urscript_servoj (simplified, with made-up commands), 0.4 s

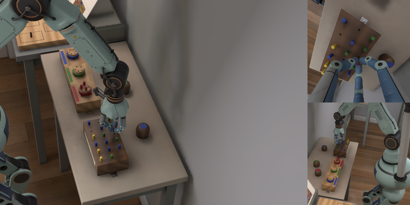R joints 24 28 107 5 38 -27, 418 -192 95, -1 0 -100, 100 -1 -1, 4, tips 0 -9 146, 9 5 146, -9 5 146. Torso joints 271. Base. Camera 84 -1274 1427, 28 63 -72, 94 -33 7
servoj([0.4128, 0.4867, 1.8746, 0.0844, 0.6605, -0.4695])
rq_move(248)
set_thumb([0.000, -0.009, 0.146])
set_index([0.009, 0.005, 0.146])
set_middle([-0.009, 0.005, 0.146])
set_torso([0.271])
set_base([0.000, 0.000, 0.0000])

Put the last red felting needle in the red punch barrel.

servoj([0.3963, 0.3596, 1.8701, 0.0700, 0.7894, -0.4385])
rq_move(255)
set_thumb([0.000, -0.001, 0.142])
set_index([0.000, 0.000, 0.140])
set_middle([0.001, -0.001, 0.140])
set_base([0.000, 0.000, -0.0001])
